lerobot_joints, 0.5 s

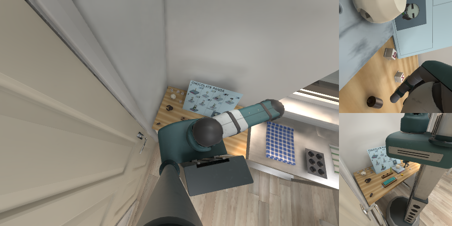R joints 81 91 121 -82 -59, 95 -338 46, -44 -49 -75, 79 -60 -8, 14, tips 15 27 125, 15 67 125, 6 44 74. Torso joints 961. Base. Camera -5 163 1027, 36 -6 -93, -17 -98 0
{"j1.pos": 80.6, "j2.pos": 91.0, "j3.pos": 121.2, "j4.pos": -81.9, "j5.pos": -59.1, "grip.pos": 15, "thumb_x.pos": 15.4, "thumb_y.pos": 26.6, "thumb_z.pos": 124.6, "index_x.pos": 15.4, "index_y.pos": 67.5, "index_z.pos": 125.5, "middle_x.pos": 6.2, "middle_y.pos": 43.6, "middle_z.pos": 74.2, "t1.pos": 961.3, "forward.pos": 0.0, "left.pos": 0.0, "turn_left.pos": 0.0}

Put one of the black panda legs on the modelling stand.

{"j1.pos": 79.4, "j2.pos": 101.3, "j3.pos": 112.0, "j4.pos": -91.0, "j5.pos": -66.8, "grip.pos": 15, "thumb_x.pos": 15.4, "thumb_y.pos": 26.8, "thumb_z.pos": 124.6, "index_x.pos": 15.2, "index_y.pos": 67.7, "index_z.pos": 125.5, "middle_x.pos": 6.1, "middle_y.pos": 43.6, "middle_z.pos": 74.7, "t1.pos": 961.3, "forward.pos": 0.0, "left.pos": 0.0, "turn_left.pos": 0.0}
